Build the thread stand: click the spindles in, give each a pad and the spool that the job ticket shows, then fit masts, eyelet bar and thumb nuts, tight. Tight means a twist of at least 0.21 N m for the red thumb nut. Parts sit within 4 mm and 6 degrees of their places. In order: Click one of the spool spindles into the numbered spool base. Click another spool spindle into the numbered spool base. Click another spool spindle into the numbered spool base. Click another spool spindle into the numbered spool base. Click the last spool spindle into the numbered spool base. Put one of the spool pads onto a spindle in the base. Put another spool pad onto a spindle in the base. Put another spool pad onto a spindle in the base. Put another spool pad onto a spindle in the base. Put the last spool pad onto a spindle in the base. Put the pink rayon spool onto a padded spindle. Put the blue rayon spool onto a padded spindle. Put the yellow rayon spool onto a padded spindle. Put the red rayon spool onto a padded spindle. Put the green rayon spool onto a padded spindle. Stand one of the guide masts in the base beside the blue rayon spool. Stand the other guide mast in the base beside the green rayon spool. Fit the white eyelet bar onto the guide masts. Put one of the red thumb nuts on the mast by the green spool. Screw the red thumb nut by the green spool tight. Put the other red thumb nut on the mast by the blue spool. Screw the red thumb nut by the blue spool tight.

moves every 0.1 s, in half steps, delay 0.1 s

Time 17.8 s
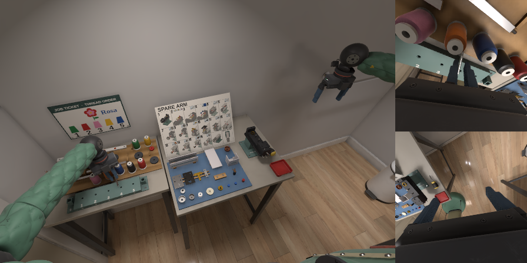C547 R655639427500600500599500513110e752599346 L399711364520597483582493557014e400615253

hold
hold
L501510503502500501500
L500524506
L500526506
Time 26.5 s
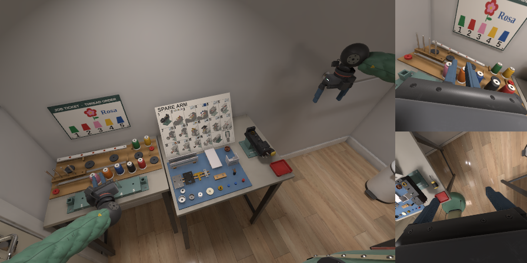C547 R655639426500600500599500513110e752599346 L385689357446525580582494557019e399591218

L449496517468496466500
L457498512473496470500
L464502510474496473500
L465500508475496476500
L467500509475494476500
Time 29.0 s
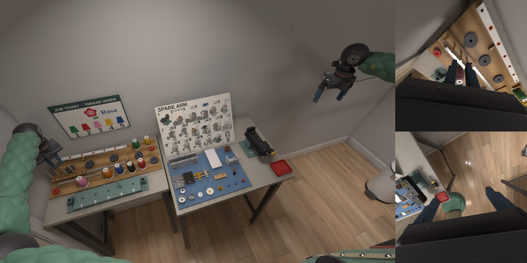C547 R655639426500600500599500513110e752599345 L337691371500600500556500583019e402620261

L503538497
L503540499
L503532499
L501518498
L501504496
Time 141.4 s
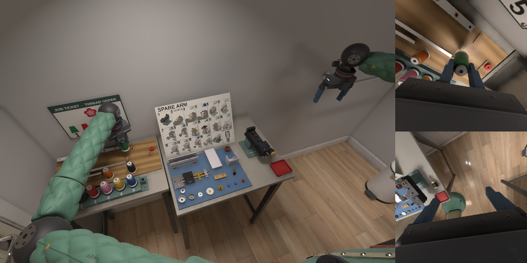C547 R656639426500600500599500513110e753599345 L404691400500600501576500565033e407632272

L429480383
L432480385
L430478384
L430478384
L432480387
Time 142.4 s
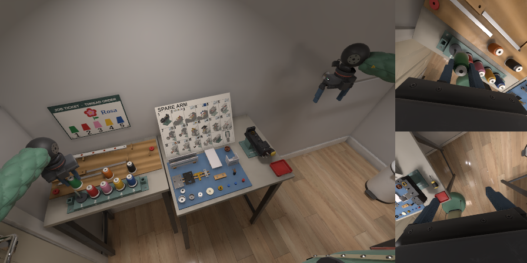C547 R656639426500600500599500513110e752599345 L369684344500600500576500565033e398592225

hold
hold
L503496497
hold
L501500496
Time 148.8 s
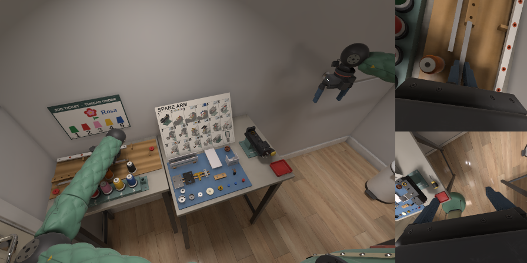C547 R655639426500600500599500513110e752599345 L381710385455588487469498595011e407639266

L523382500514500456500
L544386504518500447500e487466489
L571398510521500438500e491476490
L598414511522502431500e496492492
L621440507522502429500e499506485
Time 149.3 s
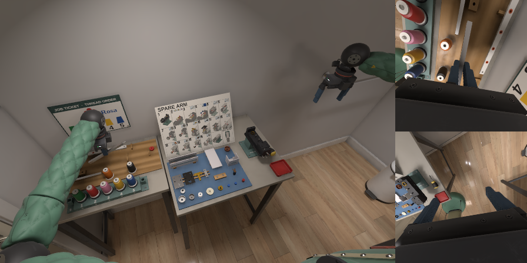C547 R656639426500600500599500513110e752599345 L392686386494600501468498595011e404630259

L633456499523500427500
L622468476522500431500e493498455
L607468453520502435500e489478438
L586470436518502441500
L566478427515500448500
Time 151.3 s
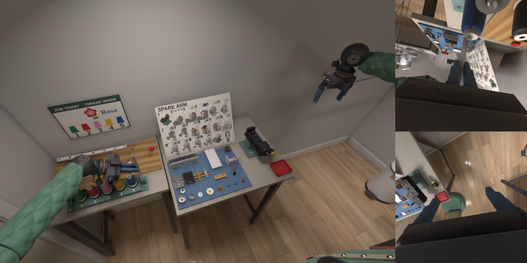C547 R655639426500600500599500513110e752599346 L434687363582550527468500595011e399612230

L501526496
L503530497
L503526497
L501516496
hold
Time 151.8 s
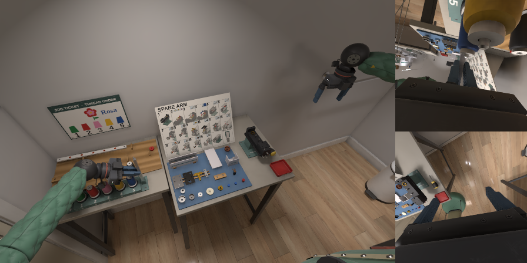C547 R655639426500600500599500513110e752599345 L434694363582550527468500595011e400618230

hold
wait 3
L504496495
hold
hold
L502496494500500500511
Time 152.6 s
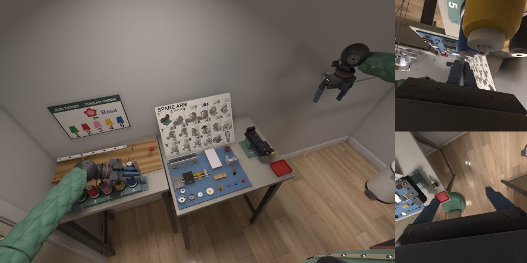C547 R655639426500600500599500513110e752599346 L434694363582550528468500595011e400619230

hold
hold
hold
hold
hold
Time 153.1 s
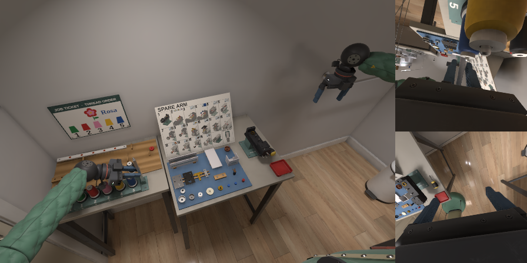C547 R656639426500600500599500513110e752599345 L434694363582550528468500595022e400618230

hold
hold
hold
hold
hold
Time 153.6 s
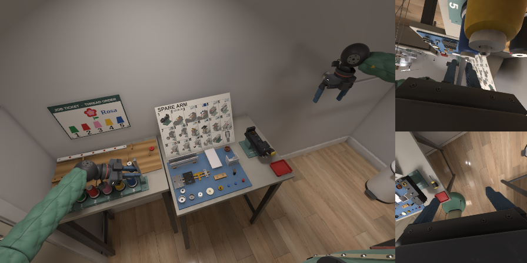C547 R656639426500600500599500513110e752599346 L434694363582550528468500595022e400618230

hold
hold
hold
hold
hold
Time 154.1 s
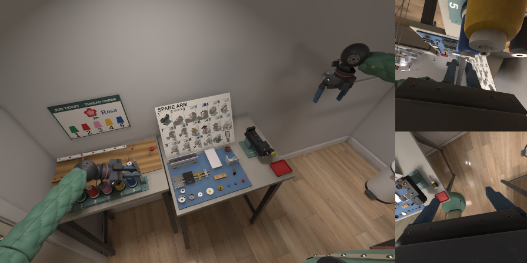C547 R656639426500600500599500513110e752599346 L434694363582550528468500595022e400618230

hold
hold
hold
hold
hold
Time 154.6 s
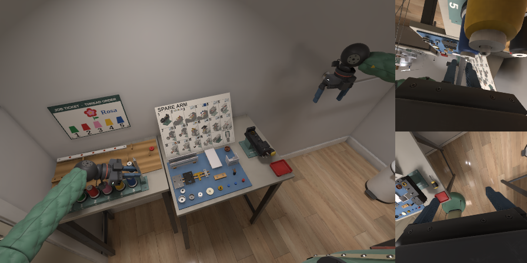C547 R656639426500600500599500513110e752599346 L434694363582550528468500595022e400618230

hold
hold
hold
hold
hold
hold
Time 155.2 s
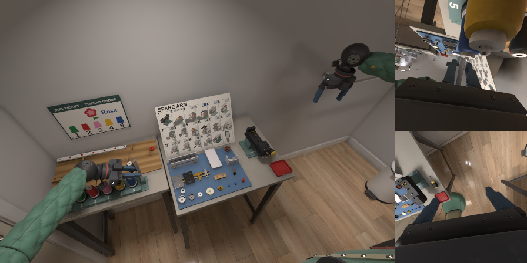C547 R656639426500600500599500513110e752599346 L434694363582550528468500595022e400618230

hold
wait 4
L484486492
L463474486
L434462484498500506500
L412464488496500509500
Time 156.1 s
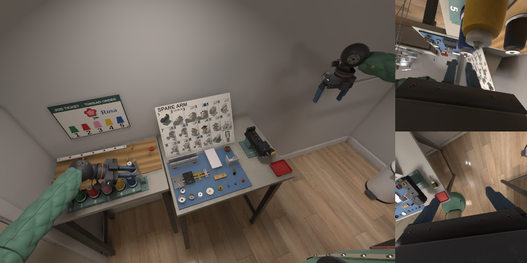C547 R655639426500600500599500513110e752599346 L427690361581551527468500595022e399613229

L392490502496500516500
L380520513495500519500
L373540520493500523500e514594552
L374544523493500525500
L378542523493500525500
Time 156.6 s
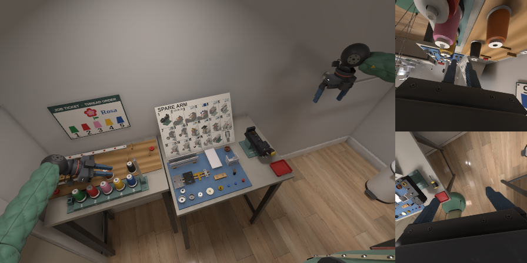C547 R655639426500600500599500513110e752599346 L396695364572565525468499595022e400624236

L376542522492500527500
L382544520492500522500
L390544520494500521500
L422540515495500513500
L453530510497500507500
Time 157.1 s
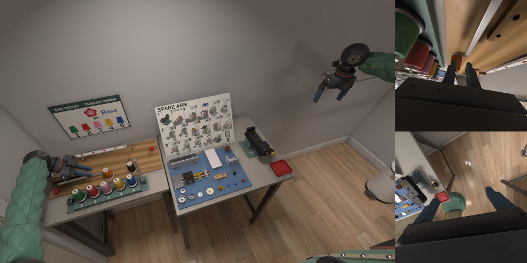C547 R656639426500600500599500513110e752599345 L369706369560577521468499595022e405637252

L480518503
L494504500500500504500
hold
hold
hold
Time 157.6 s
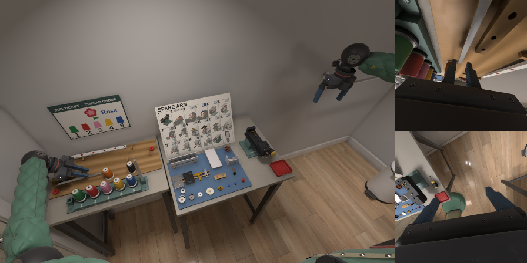C547 R656639426500600500599500513110e753599345 L364709370558579520468499595022e407640259

hold
hold
L503498499
L503496499
hold
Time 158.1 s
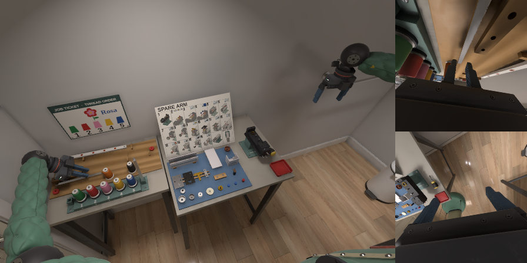C547 R655639426500600500599500513110e752599345 L364709371558579520468499595022e407640260

hold
L503496497
L503506497
L503524497
L503534497
L501532496
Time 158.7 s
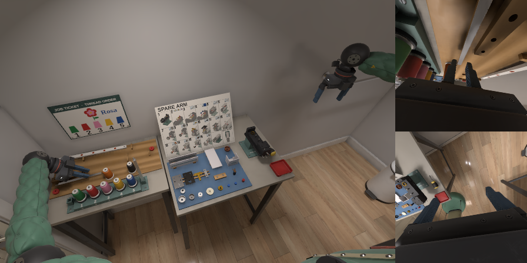C547 R656639426500600500599500513110e752599345 L364712371558579520468499595022e407641260

L501518496
L503506497
hold
L503494497500498500478
hold
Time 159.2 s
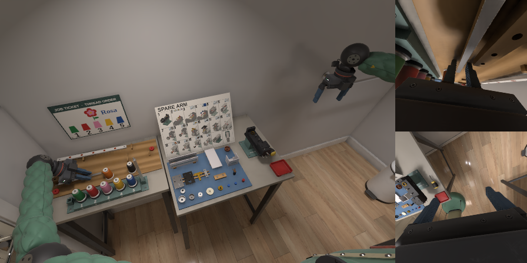C547 R655639426500600500599500513110e753599345 L364717371558579520468499595022e409643262

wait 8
L503494497
hold
hold
hold
L503476493
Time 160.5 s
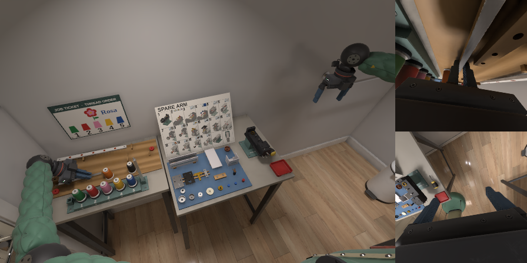C547 R655639426500600500599500513110e752599345 L364717371558579520468499595011e408643262

L500454487497498501500
L494430470477490500500e487462501
L493418457453478499500
L491414450438470500500
L493424450434466505500
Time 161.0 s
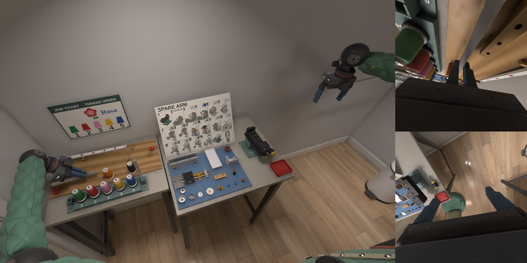C547 R656639426500600500599500513110e753599345 L363705366557581512461514591011e405635258

L492432452433466509500
L492434454433466513500
L492436454434466518500
L491438456437466521500e502476539
L494452466451474518500e501466537
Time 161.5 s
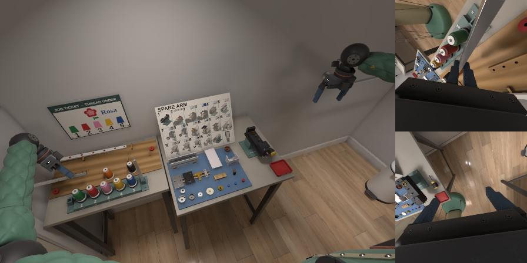C547 R655639426500600500599500513110e752599345 L360689354551584480434553554011e403626260

L497464475467482515500e498462533
L499472480476486512500e498462529
L499474480476488512500e499460530
L499474480477488511500e501460532
L497478480475488514500e502462535
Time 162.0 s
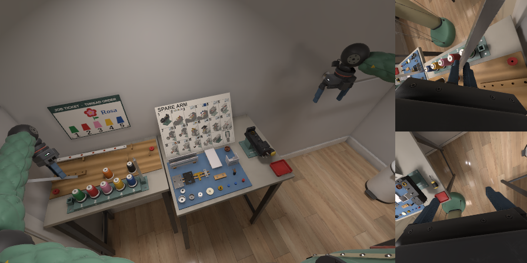C547 R656639426500600500599500513110e753599345 L359680348545580462420556523011e401615262

L495482473474486518500e502462529
L495486468471484519500e503466531
L494488466471484521500e504462534
L492508469463482529500e510478548
L493538472454476538500e516496570
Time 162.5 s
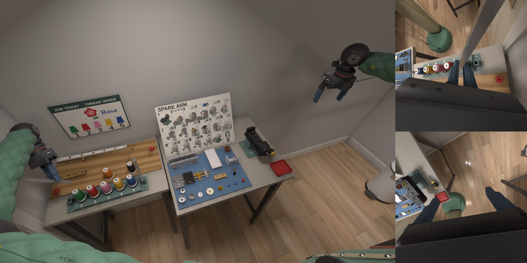C547 R655639426500600500599500513110e753599345 L357677341539576447410544497011e400602265

L495566479449474545500e526512591
L495570490453478546500e531528599
L498564493464486538500e530536584
L503554493478492524500e527536566
L503528493491496512500e518528543
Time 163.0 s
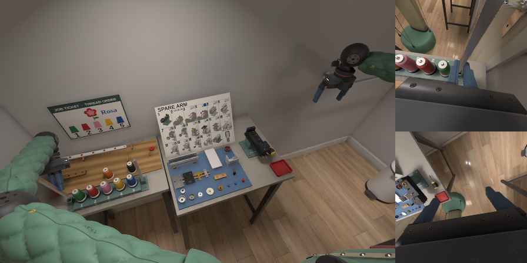C547 R655639427500600500599500513110e752599345 L355692338527563427405506470011e404605279

L504506495498498506500e513518535
hold
hold
hold
hold
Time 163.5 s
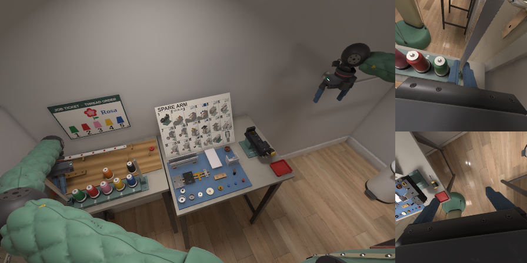C547 R656639426500600500599500513110e753599345 L355696337525562425405500468011e405607282

L503496499
L503496499
hold
hold
hold
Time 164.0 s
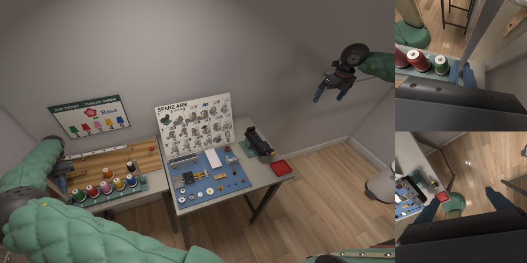C547 R655639426500600500599500513110e753599345 L355697337525562425405500469011e405607282

hold
L501500498
L501504496498500499500
L501508496
L503510497
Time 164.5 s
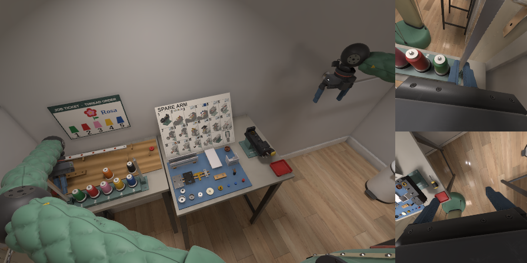C547 R656639426500600500599500513110e753599345 L355698337525561425405500469011e406608283

L503518497
L503526497
L503528497
L503522497
L503512497
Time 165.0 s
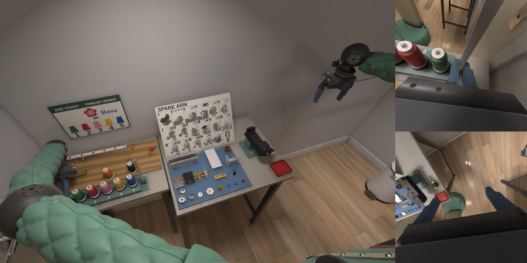C547 R656639426500600500599500513110e753599345 L355705337525561425405500468011e407612286

hold
hold
hold
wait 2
L504494495
hold
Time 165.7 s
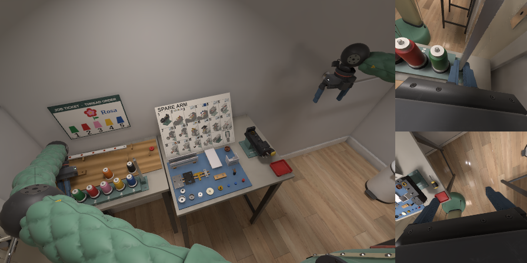C547 R656639426500600500599500513110e753599345 L355706337525561425405500469011e408613287

hold
hold
L504494495500500500511
hold
hold
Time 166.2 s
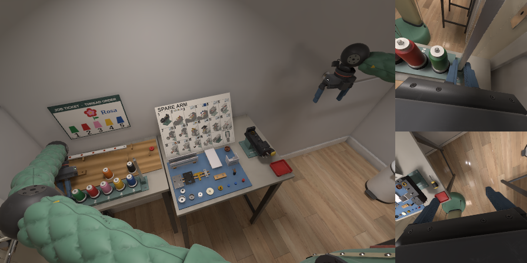C547 R656639426500600500599500513110e753599345 L355706337525562425405500469022e407612285

hold
hold
hold
hold
hold
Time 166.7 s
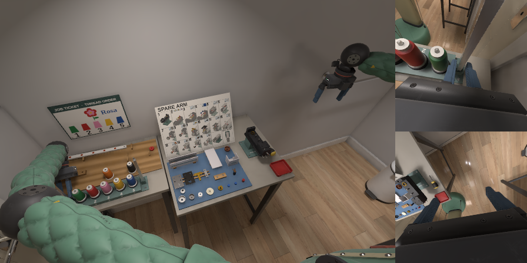C547 R655639426500600500599500513110e753599345 L355706337525561425405500469022e407612286

hold
hold
hold
hold
hold
L497482514
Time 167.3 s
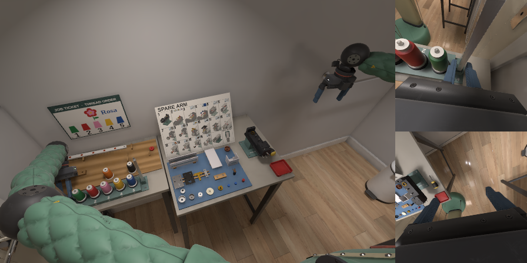C547 R656639426500600500599500513110e753599345 L355706337525561425405500469022e407612286

L492466533503502499500
L489452558518512492500
L490450573533526485508
L495466581548538482500e507480522
L502490584555548480500e504482512
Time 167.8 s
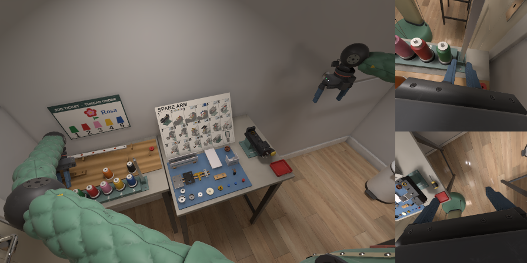C547 R655639427500600500599500513110e753599345 L352699348522568430403508477023e409610290

L506506579556552483500e501488498
L506510579557556485500e496496492
L505510577555560491500e494496487
L505510577553562494500e496498483
L507508577551564500500e496502483
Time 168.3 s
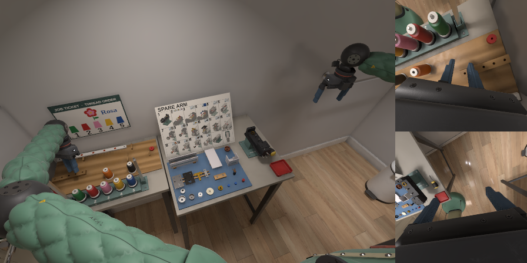C547 R655639426500600500599500513110e753599345 L353700369509592462407521531030e406605284

L507506577549564506500e496506488
L506506581549566512500e497508490
L505506583546566515500e501512503
L507510588544566521500e504516512
L509512589538560523500
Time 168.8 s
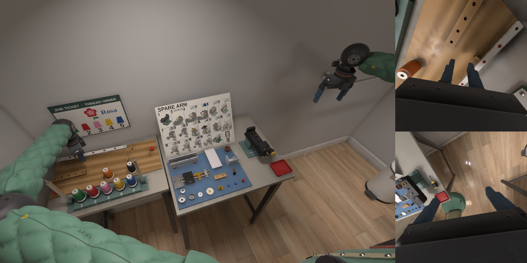C547 R656639426500600500599500513110e753599345 L354702390493600503440493580030e403604276

L507518571527542519500
L507518550517524513500
L506512524
L504502506
L501494498502500501500
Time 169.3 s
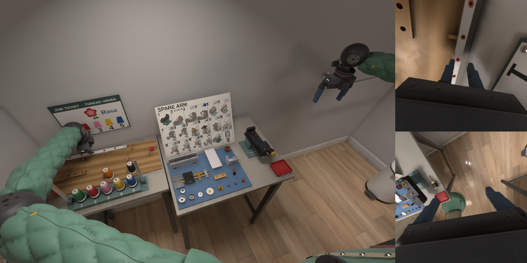C547 R655639426500600500599500513110e752599345 L355707406485595527472469591030e404607279

L501494496
L501496496
L503510499
L503524499
L503534499
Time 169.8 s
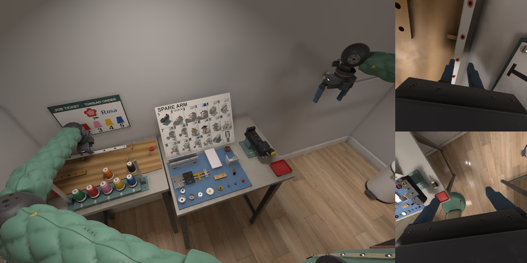C547 R656639426500600500599500513110e753599345 L355707406485595528472469591030e404608279

L503534497
L503526499
L503514497
L503504497
hold
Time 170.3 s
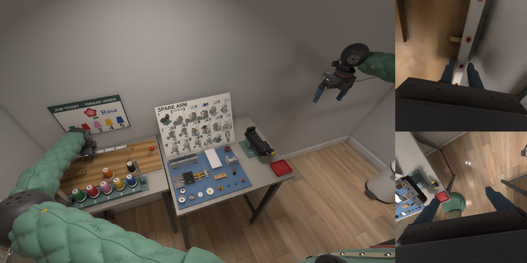C547 R655639426500600500599500513110e753599345 L355716407485595528472469591030e406612282

hold
L503494499500500500470
hold
hold
hold
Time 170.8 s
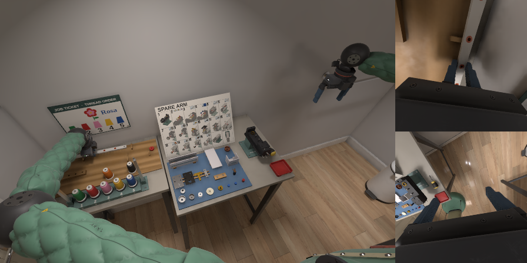C547 R656639426500600500599500513110e753599345 L355716407485595528472469591021e406612282

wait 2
L502478494
L504454489e499484504
L507422477
L513400466
L518390453501500498500
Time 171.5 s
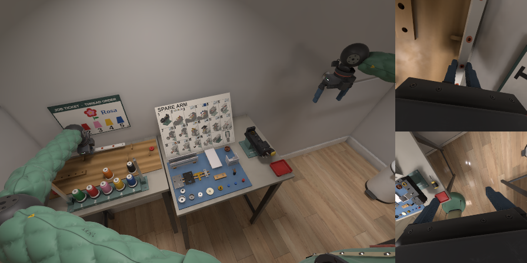C547 R655639426500600500599500513110e753599345 L355706404484595528472469591021e404607277

L524390447
L534398438501500496500
L545408431
L556418420500500496500
L564430415500502496500
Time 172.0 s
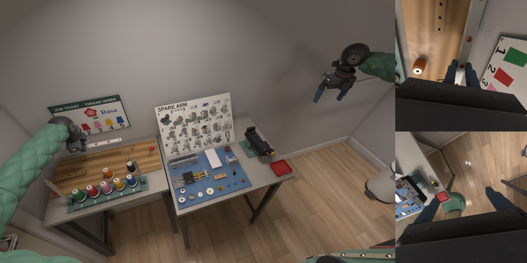C547 R655639426500600500599500513110e753599345 L363681389486595529471468590021e398599254

L570444411
L575450409501500496500
L578456407
L578458407500500496500
L574462412e509504424
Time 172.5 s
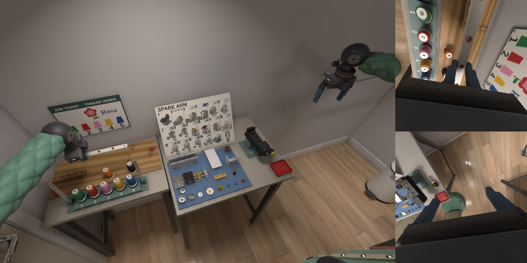C547 R656639426500600500599500513110e752599345 L381668366488595530471468590021e398596227

Re488508510 L567468418500500496500e511508431
L554482435e509508452
L537492458e505502474
L519502479
hold
